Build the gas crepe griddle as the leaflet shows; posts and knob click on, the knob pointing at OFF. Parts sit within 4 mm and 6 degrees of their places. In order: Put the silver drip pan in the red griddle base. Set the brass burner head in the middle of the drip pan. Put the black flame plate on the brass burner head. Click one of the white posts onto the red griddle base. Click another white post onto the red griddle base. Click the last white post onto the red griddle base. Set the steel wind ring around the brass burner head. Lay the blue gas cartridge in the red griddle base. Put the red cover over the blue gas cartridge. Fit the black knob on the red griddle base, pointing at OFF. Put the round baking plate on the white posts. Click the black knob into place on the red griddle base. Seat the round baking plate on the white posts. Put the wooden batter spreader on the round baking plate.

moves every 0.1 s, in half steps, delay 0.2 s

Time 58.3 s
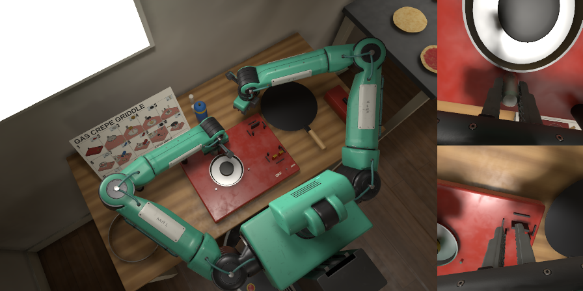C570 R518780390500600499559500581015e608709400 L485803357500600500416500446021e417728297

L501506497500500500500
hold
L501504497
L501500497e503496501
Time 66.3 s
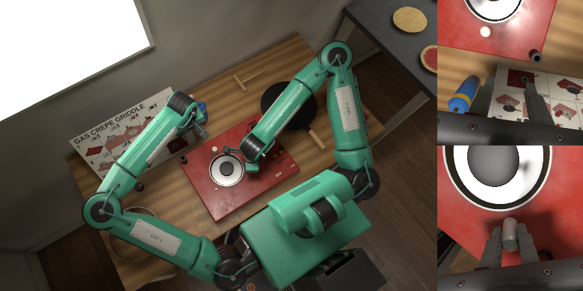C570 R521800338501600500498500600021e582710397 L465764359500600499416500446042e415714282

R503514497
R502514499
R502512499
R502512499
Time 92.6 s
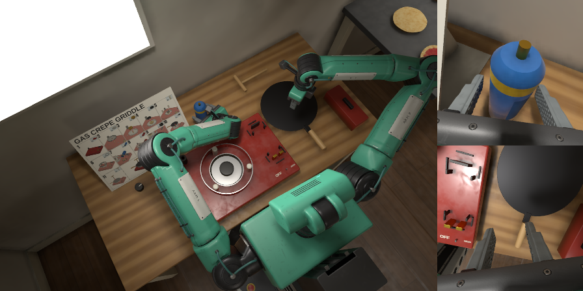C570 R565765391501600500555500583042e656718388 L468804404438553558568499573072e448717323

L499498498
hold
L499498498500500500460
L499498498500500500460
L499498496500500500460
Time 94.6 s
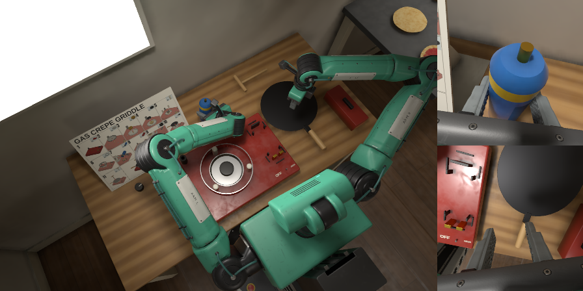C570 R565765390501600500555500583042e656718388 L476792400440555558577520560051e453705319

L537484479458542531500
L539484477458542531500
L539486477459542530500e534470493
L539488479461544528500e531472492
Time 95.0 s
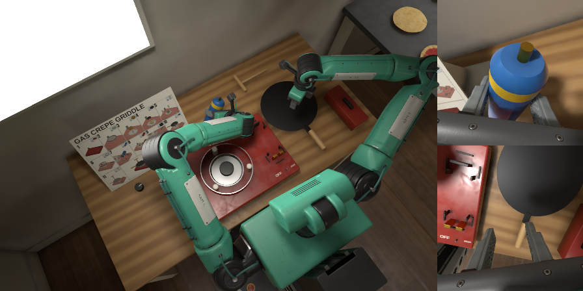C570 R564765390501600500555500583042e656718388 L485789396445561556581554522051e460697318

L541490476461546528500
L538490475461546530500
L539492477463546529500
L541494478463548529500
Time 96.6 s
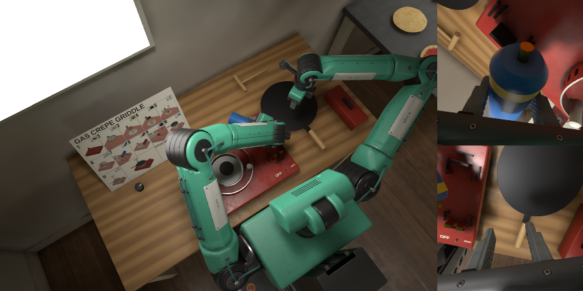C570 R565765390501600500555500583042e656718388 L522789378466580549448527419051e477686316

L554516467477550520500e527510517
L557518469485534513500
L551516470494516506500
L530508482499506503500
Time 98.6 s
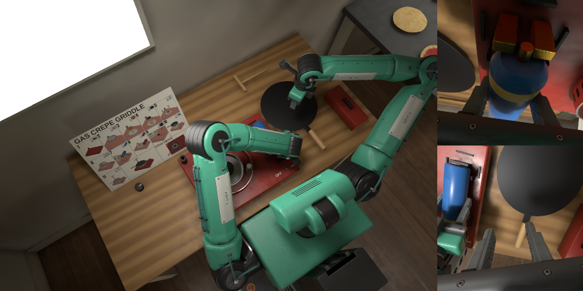C570 R565765390501600500555500583042e656717388 L539804369473585545415501447051e486697326

Le493518511
hold
hold
hold
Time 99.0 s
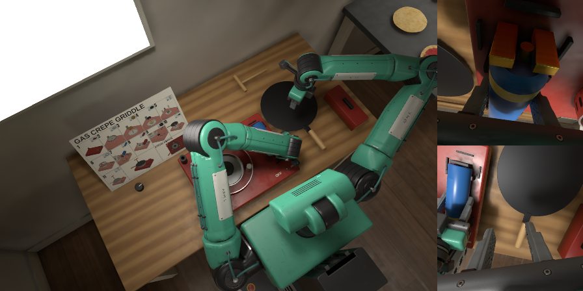C570 R565765390501600500555500583042e656717388 L539806369473585545415501447051e484701328

R520494504500502500495 L499500498500500500521
R546494512
R572514520500508500500
R591540527502516499500 L501494496
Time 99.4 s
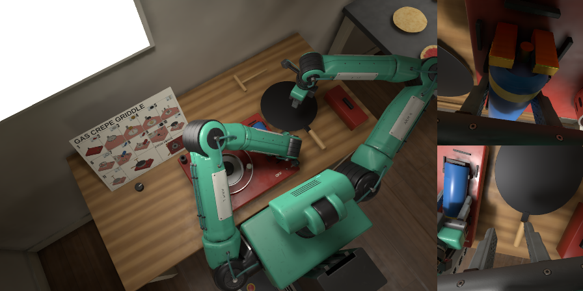C570 R569764392501600500556500583037e661721387 L539806369473585545415501447072e484701328

R600556530502520499500e582584454 L504476488
R602558529500524500500e577586445 L509452476
R602558529499526498500 L500432462
R605560531501526497500 L482422453499498498500
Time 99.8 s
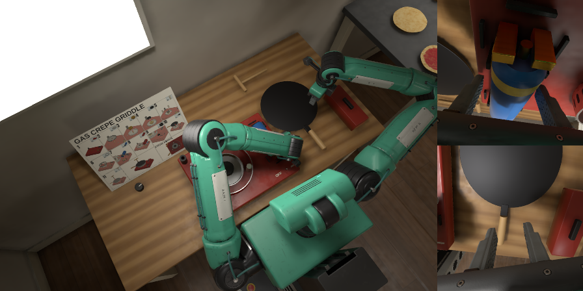C570 R591776399500600500568500574037e678739377 L540801367472585545415501447072e484698326

R603560531501524497500 L449438454492498494500
R603560531502524499500 L419460457484500490500e390484448
R599558531502522499500 L400474459479500486500e369502442
R592552529501518497500 L398482460473498483500e362522438
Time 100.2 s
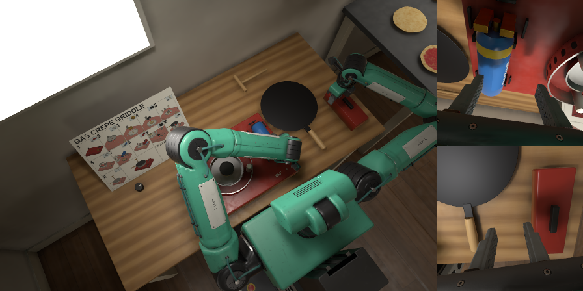C570 R614790406500600500580500559037e691759362 L530788358476588540415501447072e467690315

R575542522e518530454 L398484460472498484500e368534432
R554530516e514510466 L398484460472500484500e376540425
R530514507 L398484460472500484500e388544421
R509502501502502499500 L400484459472498484500e402548419
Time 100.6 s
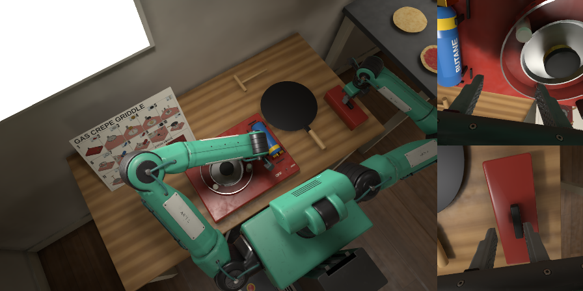C570 R630800412501600500585500553037e696768351 L508784349488597521416501446072e437696299

L401482461474498485500e419546419
L406482466479498488500e434540423
L424486473487500494500e456526437
L444490478
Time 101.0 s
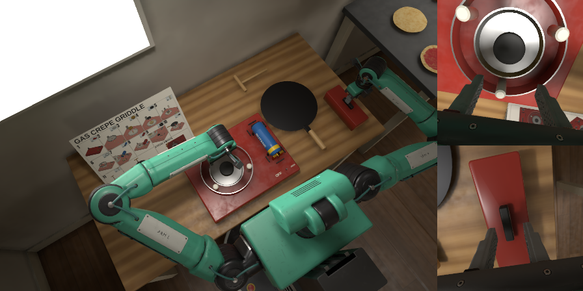C570 R632800412501600500585499552037e696768350 L487780341500600502416501445072e418706280

L471492489
hold
hold
L499500498
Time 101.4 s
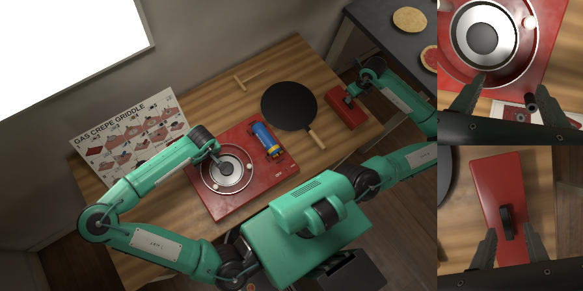C570 R632800412501600500585499552037e696768350 L479779338501600500416501446072e414708273

R497498497
R492502494499498498500
R488508496497498499500
R491510497
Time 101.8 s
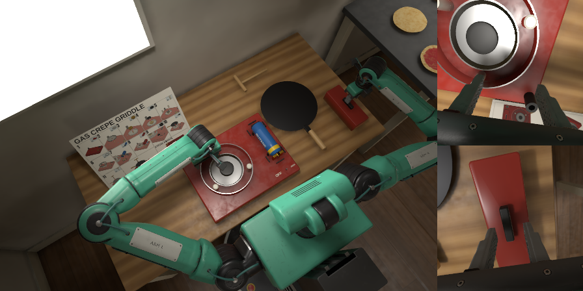C570 R631801412501600500585499553037e696768350 L479779338501600500416501446072e414708273

R497512497
R499524496
R499534496
R501528497
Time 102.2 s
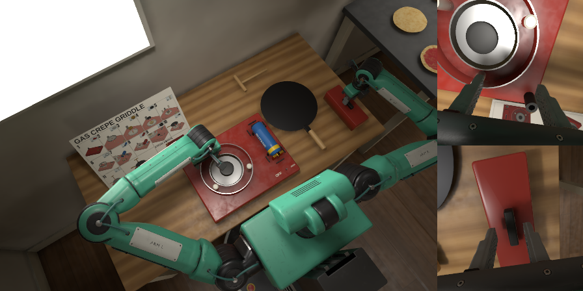C570 R630805412501600499585499553037e696767350 L479779338501600500416501446072e414708273

R501514497
R499502498
hold
R499498498500500500463
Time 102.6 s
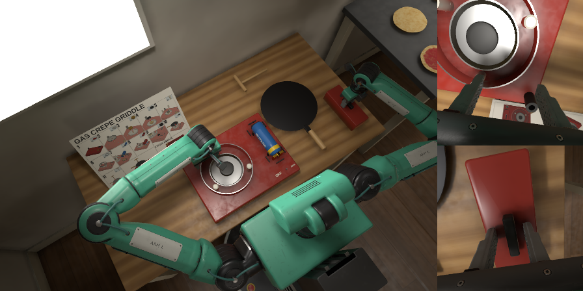C570 R630809412501600499585499553037e696767349 L479779338501600500416501446072e414708273

hold
hold
hold
hold
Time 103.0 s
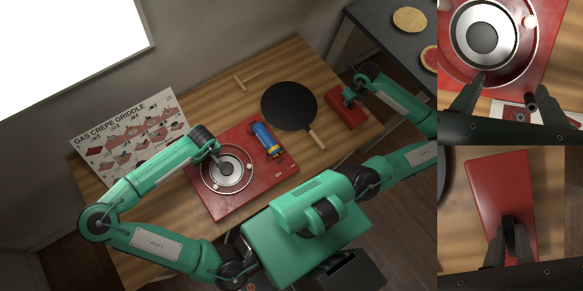C570 R630809412501600499585500553013e696767350 L479779338501600500416501446072e414708273

hold
R489472491
R474448485
R442442471
R414444457
R397450450
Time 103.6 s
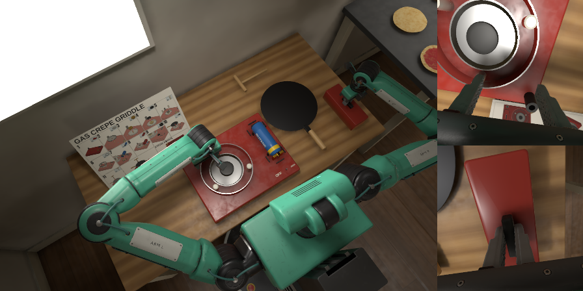C570 R626803410501600499585499553013e695764354 L479779338501600500416501446072e414708273

R389456446
R387460445
R387460445e440422579
R389460444
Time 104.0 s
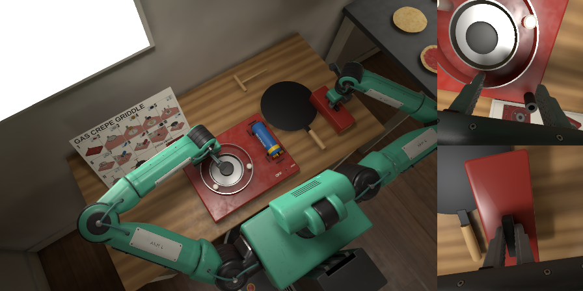C570 R603792399502600499585499553013e686752369 L479779338501600500416501446072e414708273

R389458444501498502500
R386460443
R386460443e386408563
R386460443e383412553
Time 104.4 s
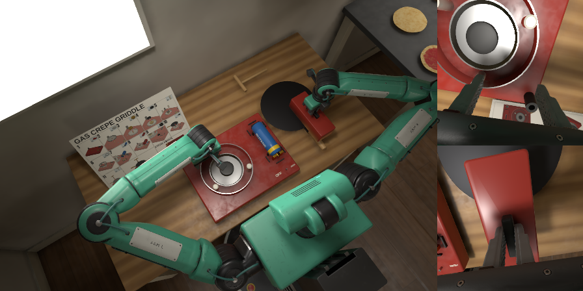C570 R579784388502600500585498553013e667733386 L479779338501600500416500446072e414708273

R387460445e377418543
R389468446e374428533
R396480448e380444525
R424504460e407470518
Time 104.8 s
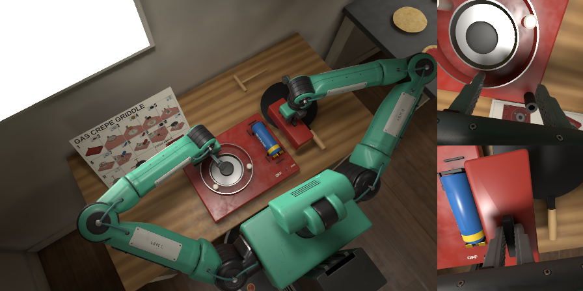C570 R555776376502600500585498553013e641714395 L479779338501600500416500446072e414708273

R452522476498498501500e440492516
R478518490e470500510
hold
hold
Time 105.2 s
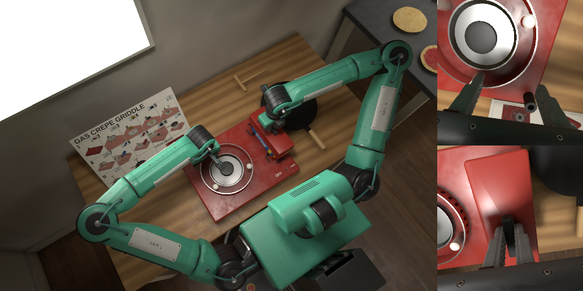C570 R540778369503600499584498554013e626710398 L479779338501600500416501446072e414708273

R501498497
hold
R498504501499502503500
R499510504499504503500
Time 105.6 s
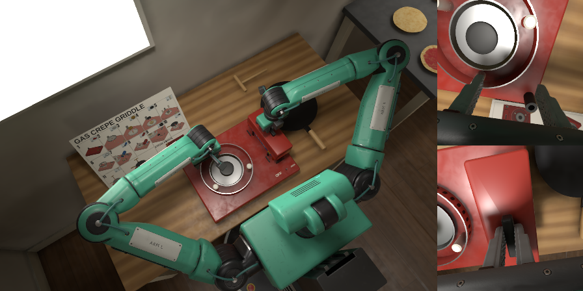C570 R540778369502600499584499554013e626710398 L479779338501600500416501446072e414708273

R501516502
R499522498
R499526498
R499528498
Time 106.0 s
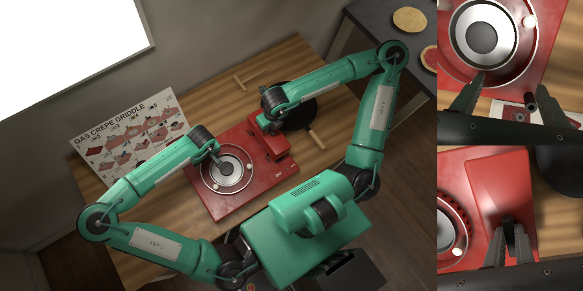C570 R540781370501600498585500552013e626712399 L479779338501600500416501446072e414708273

R501526497
R502522499
R501518497e497504503
R501514497
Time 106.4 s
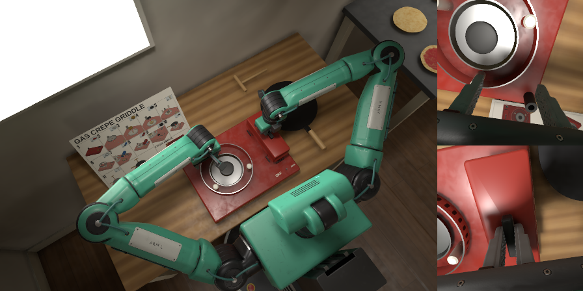C570 R539788370501600498585500552013e625715401 L479779338501600500416501446072e414708273

R501506497
hold
hold
hold
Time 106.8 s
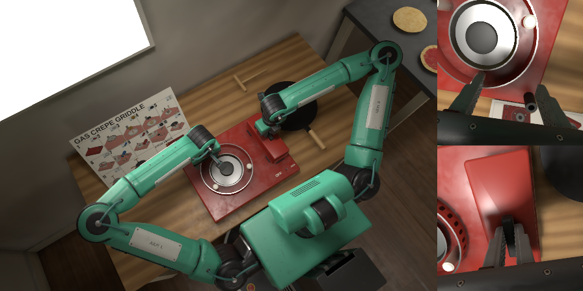C570 R540791370501600498585500552013e624716401 L479779338501600500416501446072e414708273

hold
R502498499
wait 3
R501500497
R499504498
R499506498
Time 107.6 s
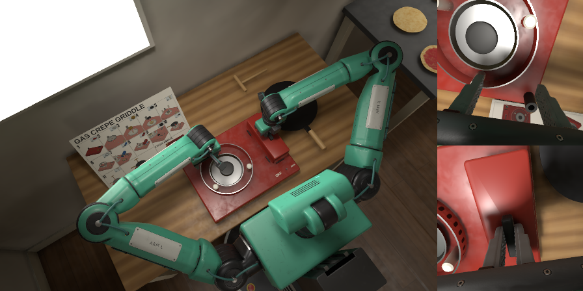C570 R540791370501600498585500552013e624716401 L479779338501600500416501446072e414708273

R501508497
R501508497
R501508497
R499506498
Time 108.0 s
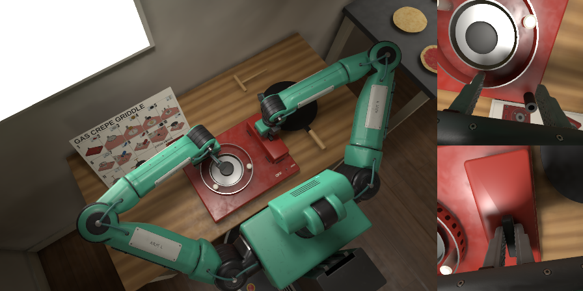C570 R540793370501600499585500552013e624717402 L479779338501600500416501446072e414708273

R499504498
hold
R501500497
hold
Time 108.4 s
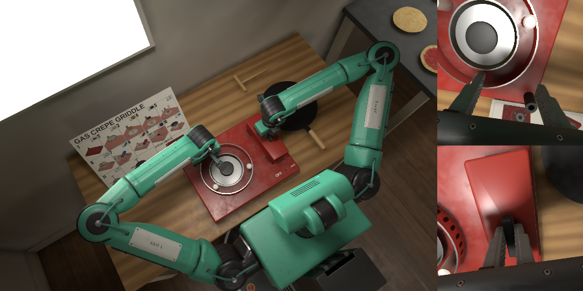C570 R540794370501600499585500552013e623717402 L479779338501600500416501446072e414708273

hold
R501500497501500502523 L477494493500500500480
L449494487
L422514481503500503500
R499494498 L400540478508502504500e463546426
R500468500 L389554478510504505500e464552415
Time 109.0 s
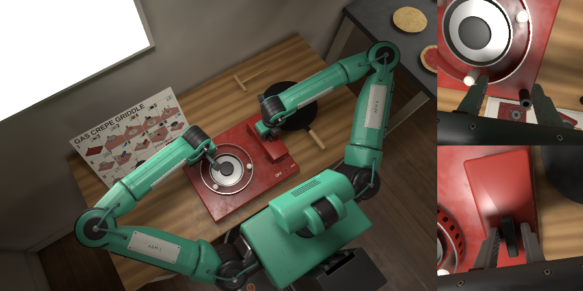C570 R540795370501600499585500552036e624718402 L471779337501600501416501446052e410713265

R503438508 L387558476511504507500
R515426539 L387558476511504507500
R526426573e553496482 L387558478511506507500
R531436595e554502484 L388558480509506508500
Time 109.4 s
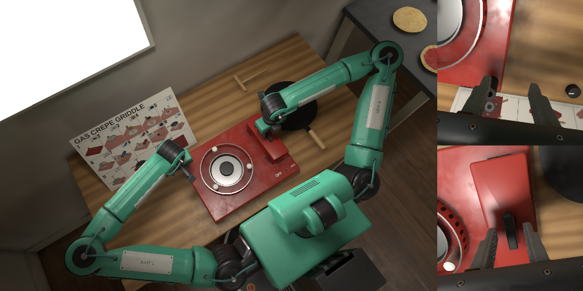C570 R540786372500600499585500552036e629715400 L446791332497600508415502448052e402726245

R535446606e546508487 L388558480509504510500
R536452608 L390556479511502507500
R534456603502502499500 L396554480508502506500
R528462585 L416542481504502505500e503524470
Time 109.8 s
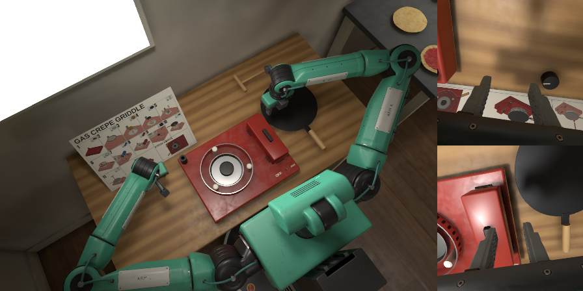C570 R546772394500600498585501552036e640717396 L421805327493599515413501451052e401738228

R521472565 L441530488e501510485
R512486536 L471514495e500502494
R506496511 L492502496
hold
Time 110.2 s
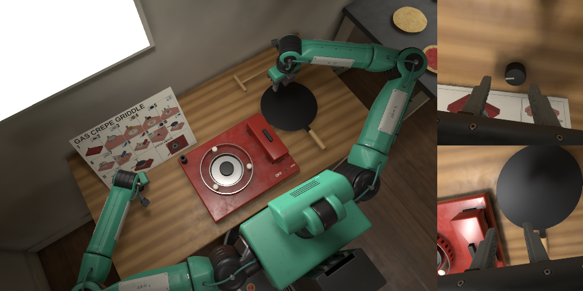C570 R551765411500600498586501552036e643718396 L405814324491598518412501452052e402742222

hold
L502498499
hold
L503498501
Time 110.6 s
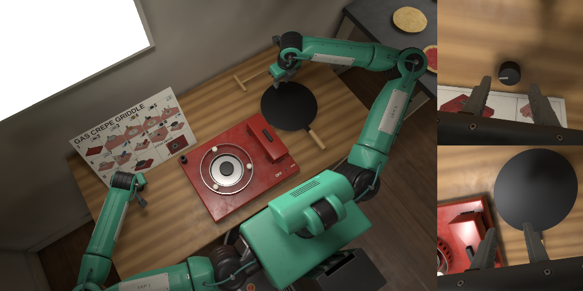C570 R552765411500600499586500552036e643718396 L404814323491598518412500452052e402742222

L505498503
hold
hold
hold
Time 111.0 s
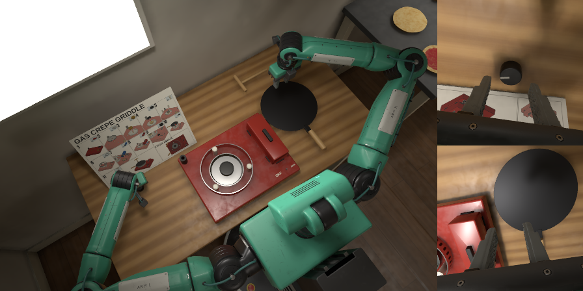C570 R552765411500600499586500552036e643718396 L405814324490598518412500452052e402742223

L501508497
L499520498500498500500
L498530501
L497534505
L499526504
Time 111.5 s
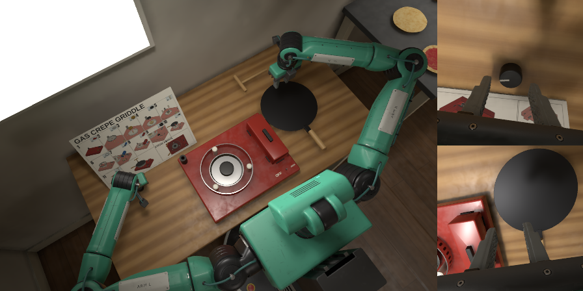C570 R552765411500600499586500552036e643718396 L404817324490598518413500451052e401743224

L501512502
hold
hold
L501498497502500499460
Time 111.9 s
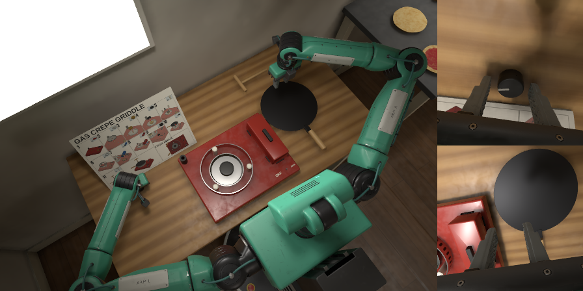C570 R552765411500600499586500552036e643718396 L404822325490598518413500451052e401743226

L501498497502500499460
L501498497500500500460
L502498499500500500490
L502498499500500500490
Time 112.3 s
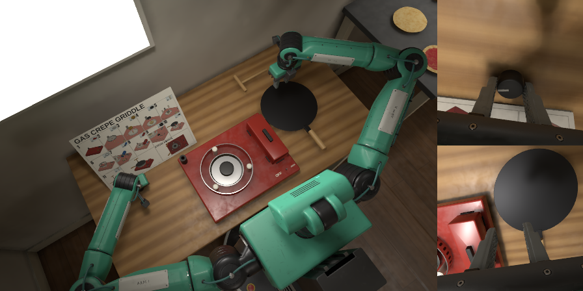C570 R552765411500600499586500552036e643718396 L404822325491598518413501451034e401744225

L502498499500500500490
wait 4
L513472500
L530446501500498500500
L562436503500488500500e501474516
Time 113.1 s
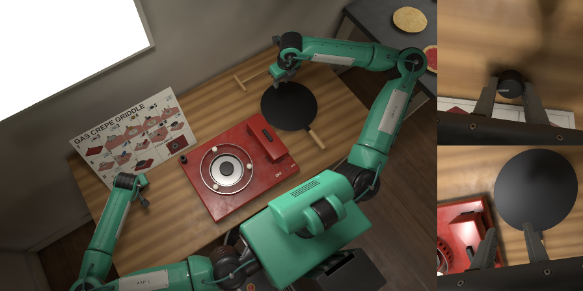C570 R552765411500600499586500552036e643718396 L404822325491598518413501451034e401743225

L593436507500476500500e499466536
L606440509498460501500e498460558
L610448508498444501500e499454574
L606456507500436500500e504448583
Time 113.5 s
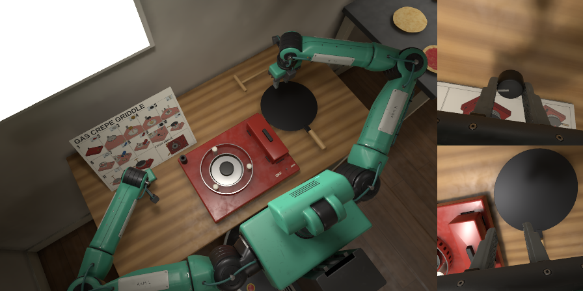C570 R552765411500600499586500552036e643718396 L420808326488598517420501440034e401736231

L599460505500434500500e511444589
L596462504499434498500e516444594
L599464505501434497500e524444597
L601468505500434500500e528446598
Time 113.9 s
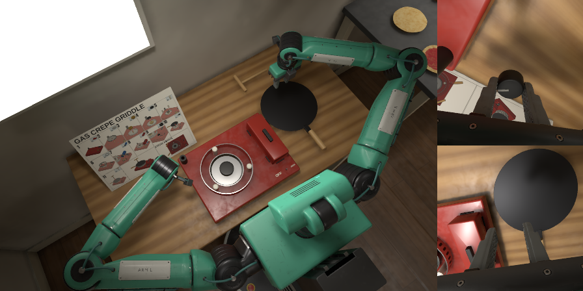C570 R552765411500600499586500552036e643718396 L442798328481598508457500409034e403724250

L601470505500432500500e540448601
L601472505499432498500e548448596
L601472505499432498500e553450590
L601474505500432500500e555456585
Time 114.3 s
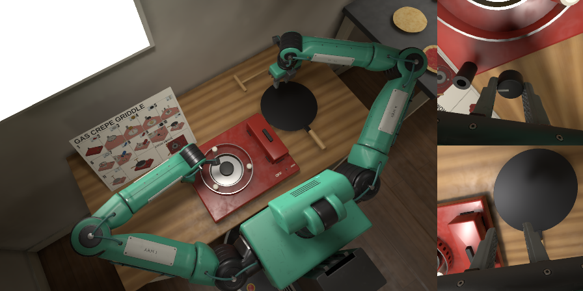C570 R552765411500600499586500552036e643718396 L464791330479598498507500400034e412712272

L602478504502434499500e562458579
L605482505501434497500e566460573
L605482505499432498500e571464567
L605484505500432500500e573466560
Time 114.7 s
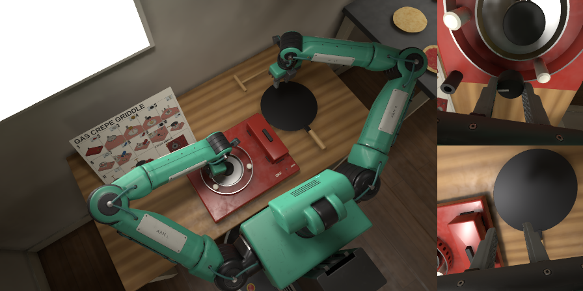C570 R552765411500600499586500552036e643717396 L487786331483598488555500417034e426701290

L605488505502434499500e573470554
L605490505501434497500e573470548
L605492505499432498500
L604496508500432500500
